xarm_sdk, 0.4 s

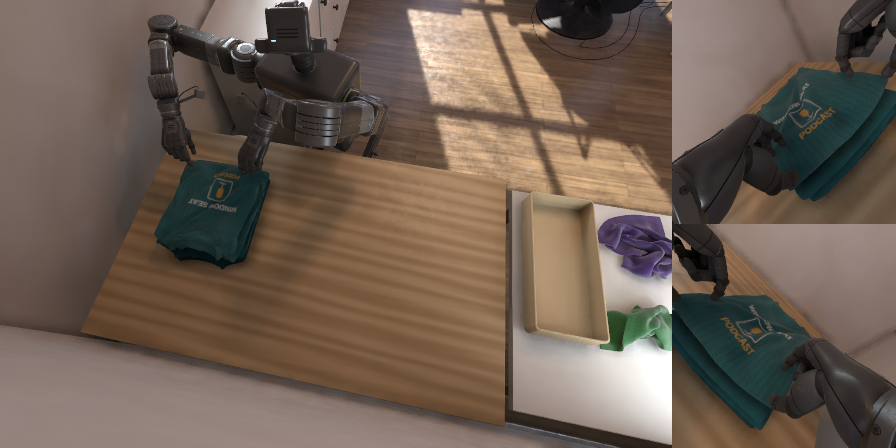R 398 -248 126, 9 14 -99, 81 56 16, 24, tips 15 20 125, 16 74 126, 6 44 74, -10 41 66, -21 39 59. L 333 -54 125, 16 -6 -99, -99 0 -16, 25, tips 15 -19 124, 15 -75 125, 7 -43 74, -10 -40 66, -22 -39 60. Base. Camera 730 499 1070, -34 -21 -92, -49 87 -1
right.set_servo_cartesian([397.7, -248.2, 125.8, 171.0, -3.2, 125.3])
right.set_gripper_position(215)
right.move_thumb(15.2, 19.8, 124.7)
right.move_index(15.5, 74.4, 125.9)
right.move_middle(6.3, 43.7, 74.0)
right.move_ring(-9.6, 40.6, 65.6)
right.move_little(-21.3, 38.8, 59.4)
left.set_servo_cartesian([333.3, -54.3, 125.1, -170.7, -3.4, -90.7])
left.set_gripper_position(219)
left.move_thumb(14.8, -19.3, 124.4)
left.move_index(15.3, -74.5, 125.4)
left.move_middle(6.5, -43.5, 74.4)
left.move_ring(-9.9, -40.3, 65.7)
left.move_little(-21.5, -38.7, 59.6)
base.move(0.0, 0.0, 0.0)

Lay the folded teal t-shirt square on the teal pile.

right.set_servo_cartesian([394.5, -247.9, 96.3, 168.1, -4.2, 125.5])
right.set_gripper_position(216)
right.move_thumb(15.4, 19.6, 124.7)
right.move_index(15.5, 74.5, 125.9)
right.move_middle(6.2, 43.8, 74.0)
right.move_ring(-9.7, 40.0, 66.0)
right.move_little(-20.7, 38.6, 59.7)
left.set_servo_cartesian([330.4, -55.4, 96.0, -168.1, -4.0, -90.3])
left.set_gripper_position(220)
left.move_thumb(14.9, -19.0, 124.4)
left.move_middle(6.5, -43.5, 74.5)
left.move_ring(-10.0, -40.8, 65.0)
left.move_little(-21.3, -38.7, 59.7)
base.move(0.1, 0.0, 0.0)
